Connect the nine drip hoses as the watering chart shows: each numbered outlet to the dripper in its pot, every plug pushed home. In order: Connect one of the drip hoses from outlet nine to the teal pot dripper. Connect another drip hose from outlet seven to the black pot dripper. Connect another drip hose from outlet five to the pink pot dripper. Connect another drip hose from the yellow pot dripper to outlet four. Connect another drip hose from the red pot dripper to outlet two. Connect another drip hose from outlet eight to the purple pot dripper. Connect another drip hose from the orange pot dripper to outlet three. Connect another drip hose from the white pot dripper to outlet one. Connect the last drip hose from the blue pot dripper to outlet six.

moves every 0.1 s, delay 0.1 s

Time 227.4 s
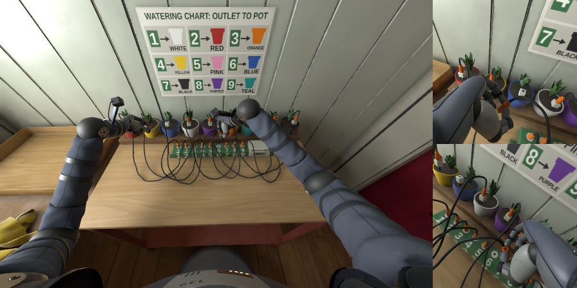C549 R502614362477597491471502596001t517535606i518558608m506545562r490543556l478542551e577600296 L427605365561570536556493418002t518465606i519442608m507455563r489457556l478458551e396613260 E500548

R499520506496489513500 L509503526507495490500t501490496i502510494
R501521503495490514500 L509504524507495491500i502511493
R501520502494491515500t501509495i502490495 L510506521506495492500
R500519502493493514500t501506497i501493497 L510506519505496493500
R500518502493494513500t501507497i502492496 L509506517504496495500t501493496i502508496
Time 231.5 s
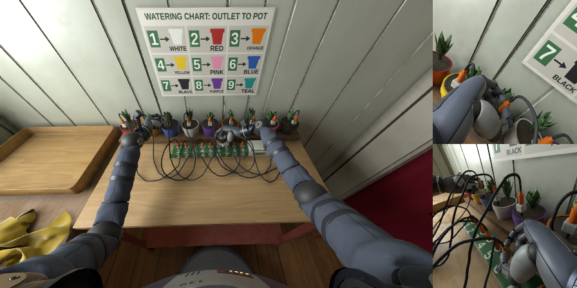C549 R499632366437569464444492583001t517535606i518557608m506545562r490543556l478542551e572609290 L437613388570535563567499426001t518465606i519442608m507455563r490457556l478458551e418624264 E500548

R498502500497500498500r500500502l501500502
R497504500494500496500m500500502l501499502
R498505500t500505498m500500502r500499502
R499505500m500500501r500499501
R500505500t501507497i501495497r500500499
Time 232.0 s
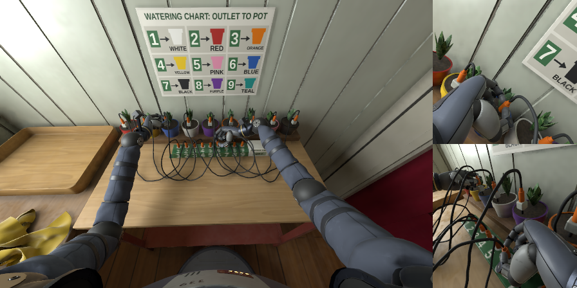C549 R499633366440570461444499583002t518534607i519557608m506545565r490542558l478541553e571608292 L437613388569535563567499426001t518465606i519442608m507455563r490457556l478458551e418624264 E500548

R500505501i501494497m500500498l500501499
R501505501501499500500t501508497i501493497r500501498
R502504502502499500500t500508496i501493496l500501499
R503504502503500499500t500509496i501492496
R503504502l500500499
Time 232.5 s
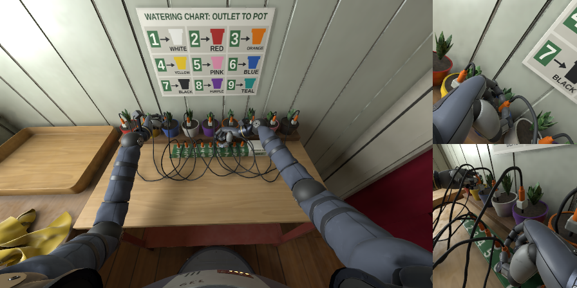C549 R499634366440571462444497582001t518534606i519557608m506545564r490543557l478542552e571608292 L437613389570535563567499426001t518465606i519442608m507455563r490457556l478458551e418624264 E500548

R502504501501500500500m500501499
hold
hold
hold
R502505501503500502500t501514493i503488493m500499501l501500501 L500502501500500501500t501488494i502512493m500500501r500500501
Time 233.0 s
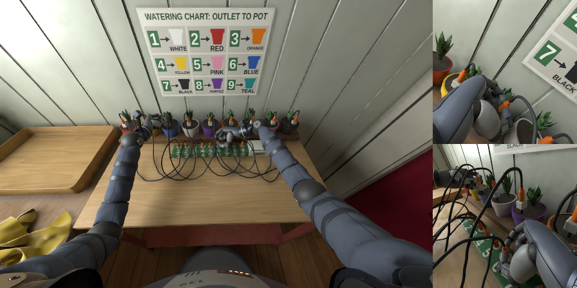C549 R499634366441572464444495583002t518534606i518557608m506546563r490543556l478542551e571608291 L438613389570535563567499426001t518465606i519442608m507455563r490457556l478458551e418624264 E500548

R503506501505500504500t502520488i504482488 L500503501499500503500t502482489i503518488l500501501
R503507501505500504500t501522487i502481487 L500502502499500504500t502480488i501519487
R501509502504500503500t501522487 L499502503499500504500m500500499r500500499
R501513502502500501500m500500499l500500499 L499504502499500504500t503480488i503520486l500499499
R501514501502500501500 L499505501499500504500t503479487
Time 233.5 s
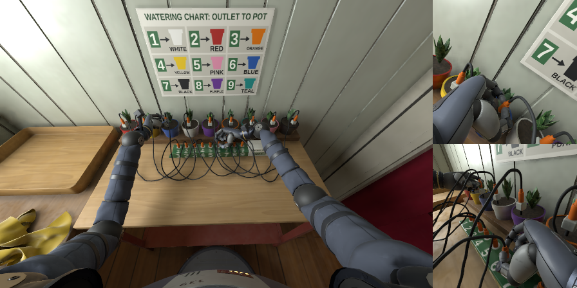C549 R500635367437571469444486582001t520534607i519557608m506545564r490543556l478542552e571611289 L438613389567539563567502426001t517465606i519443609m507455563r490457557l478459552e418624265 E500548

R501516500502500502500 L499506501500500503500
R501517500 L499508502501500503500
R501514500500500501500 L499510502501500503500
L499511502501500502500
L499512503501500502500
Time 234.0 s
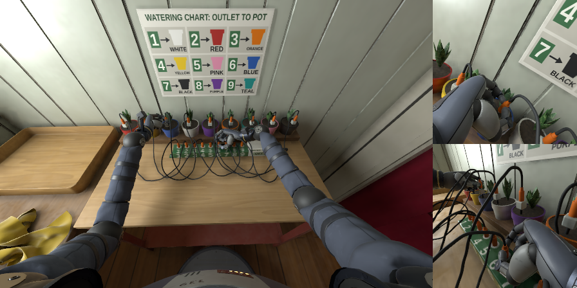C549 R500636368436572473445482581000t522535606i519557608m507545563r490543556l478542551e571612289 L437614389565541564567508426000t518464606i518443609m507455563r490457556l478458551e418624265 E500548

L499513503500500502500
L498513502500500502500
L499514502500500502500
hold
hold
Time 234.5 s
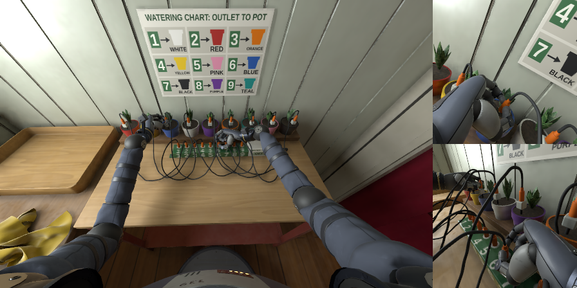C549 R499636368436572473445482581000t522535606i519557608m507545563r490543556l478542551e571612289 L437614389564540566567513427000t520464606i518443609m507455563r490457556l478458551e418624264 E500548

hold
L498513502
hold
L498514502
L497514502
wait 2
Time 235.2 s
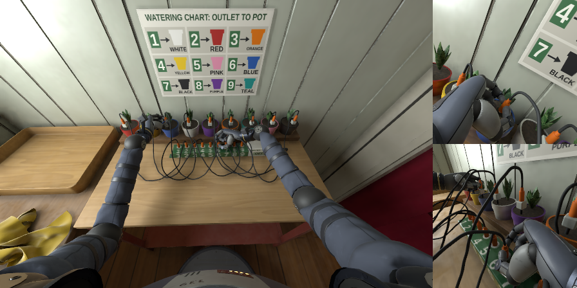C549 R499636368436572473445482581000t522535606i519557608m507545563r490543556l478542551e571612289 L437614389564540566567514427000t520464606i518443608m507455563r490457556l478458551e417624264 E500548

L498513502
hold
hold
hold
L499511502500500498500
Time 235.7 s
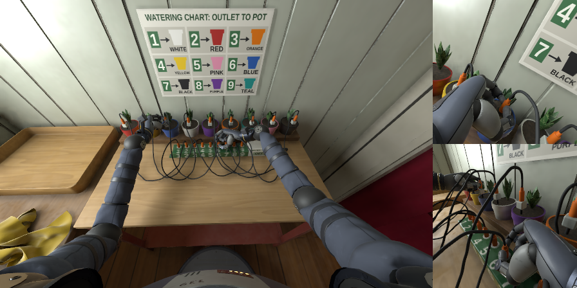C549 R499636368436572473445482581000t522535606i519557608m507545563r490543556l478542551e571612289 L437614389564540566567514427000t521464606i518443608m507455563r490457556l478458551e417624264 E500548

L500510502501500496500
L500509503502501496500
L500508503502501496500
L500509502
L500510502
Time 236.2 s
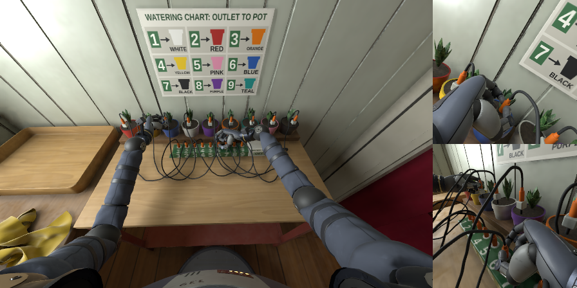C549 R500636368436572473445482581000t522535606i519557608m507545563r490543556l478542551e571612288 L437614389567533567567513427000t521464606i518443608m507455563r490457556l478458551e417625263 E500548

L500511502499500500500
L500511503
L500509503
L500510502499500501500
hold
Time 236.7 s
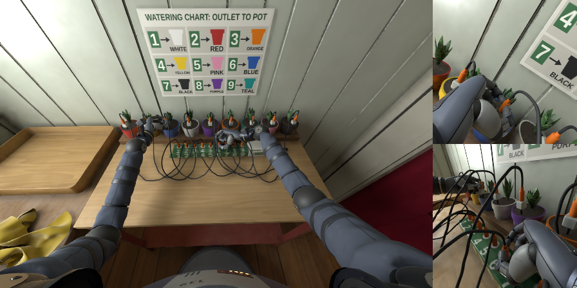C549 R500636368436572473445482581000t522536606i519557608m507545563r490543556l478542551e571612288 L437615390567532567567513427000t521464606i518443608m507455563r490457556l478458551e417625263 E500548

hold
hold
R501507500499500500500t499518488i503483488m500500501l500500501 L500505501499500500500t499482489i504518488m500500501l501501501
R500502500500500500500t497509494i501492494m500499505r500500503l501499503 L499501500500500500500t498491495i502508493m500501505r500501502l501502502
R500501500t496498500i499503499m500499506r500497505l501498507 Lt497502499i500497498m500501508r500502507l500501505
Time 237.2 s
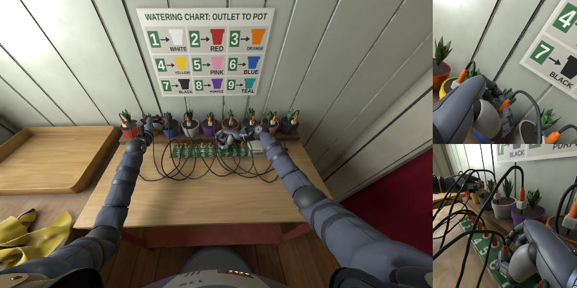C549 R500636367437573473445482582000t522535606i519557608m507544563r490543556l478542551e571612288 L437615389567532567567514427000t521464606i518443609m507455563r490457556l478459551e417625262 E500548

R501501500t496494500i499508500m500498508r500498505l501498505 L499501500t497507501i499493499m500499507r500502505l500501505
Rt496494501i499508501m500500504 Lt497508502i499493500m500500503r500501503
R501501501t497494500m500500502r500500502l500500502 L499500500t498506501i499495501m500500502r500500502
R502495500i500501500m500501503r500500502 L495498496t500502499i500499500m500500502r500500502l500500502
R503487500r500500502l500500502 L490496491499501501500t500499499m500501503r500500502
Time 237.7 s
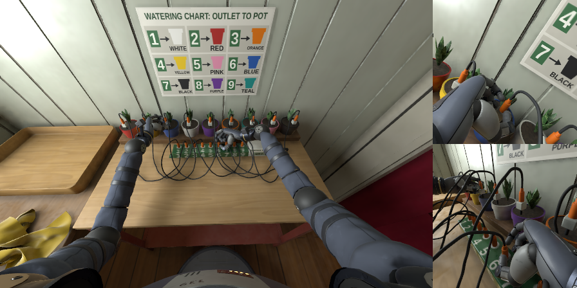C549 R500635367436572473445482582011t517528607i517565608m507543571r490541563l478539558e572612287 L437615388567532567567514427011t517472607i517435608m507456571r490460563l478460557e417625261 E500548

R506477500501500499500r500500502 L484492486496503502500i500501500r500500502
R509468500502501497500t501501500r500500502 L481488482493505503500r500500503l501500501e460484492
R511462498502502495500t501502500r500500502 L482483479490507505500e454477493
R511457496501504493500 L485479476489508508500r500500502e457474495
R511456492501505491500 L491476470489508508500l500501501
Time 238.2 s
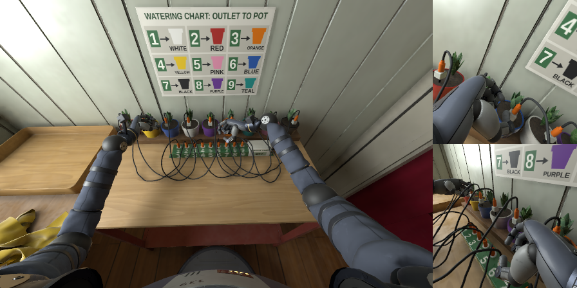C549 R505619366440576476446483583011t517528606i518565608m507544574r490540566l478539559e578609288 L428609378569544557560509421009t517471606i518435608m507457574r490460566l479460559e402619256 E500548

R511458487500506490500 L496475464490507508500
R515466478499507490500 L498479459492506508500r500500499
R520475469499507491500 L500485456493505508500
R523483464498506493500e531494486 L502489455493505507500
R524488462497505494500 L502492454493505507500
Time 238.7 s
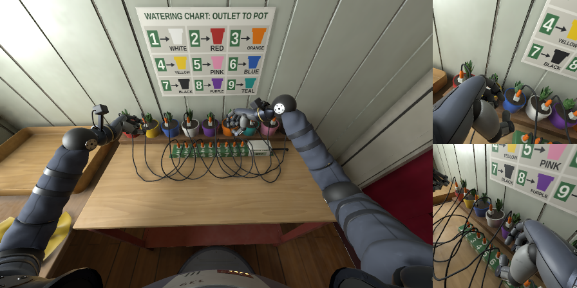C549 R514601355452586483455492589010t517529606i518565608m507544574r490540566l478539559e590602288 L426599356566563541550504414009t517470606i518435608m507457574r490460566l478461560e384607248 E500548

R523493463497505495500 L502496456494504506500
R521496466498504496500 L501498460495503506500
R517497472498503496500 L501499466496503505500
R513499478498502497500 L501500475497503504500
R507500489 L501501487
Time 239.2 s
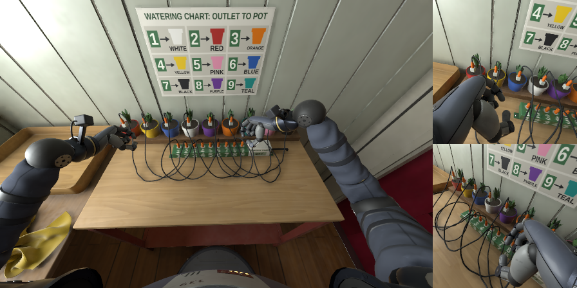C549 R525597337458590485463499593010t517529606i518565608m507544574r490540566l478539559e605600279 L426597334561573531545501411009t517470606i518435608m507457574r490460566l478461560e376600233 E500548

R502501497499500500500 L500500496
hold
L500501501499500500500
L500500500
hold
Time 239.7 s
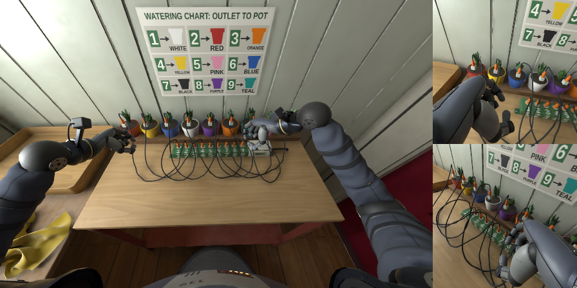C549 R527598335459590484464500593010t517529606i518565608m507544574r490540566l478539559e607600277 L427597332560574530544500410009t517470606i518435608m507457574r490460566l478461560e375598231 E500548

hold
hold
hold
hold
hold
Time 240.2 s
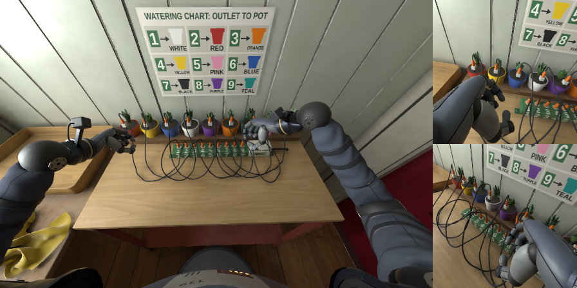C549 R527598335459590484463500593010t517529606i518565608m507544574r490540566l478539559e607600277 L426597332560574530544500410009t517470606i518435608m507457574r490460566l478461560e375598231 E500548

hold
hold
hold
hold
hold
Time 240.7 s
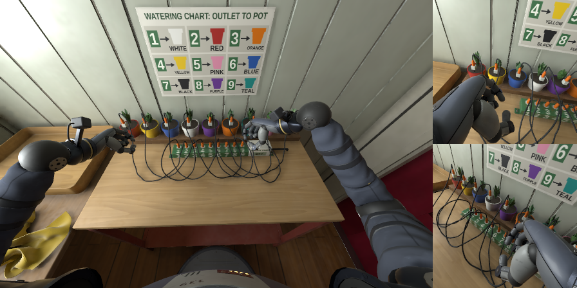C549 R526598335459590484463500593010t517529606i518565608m507544574r490540566l478539559e607600277 L426597332560574530544500410009t517470606i518435608m507457574r490460566l478461560e375598231 E500548

done
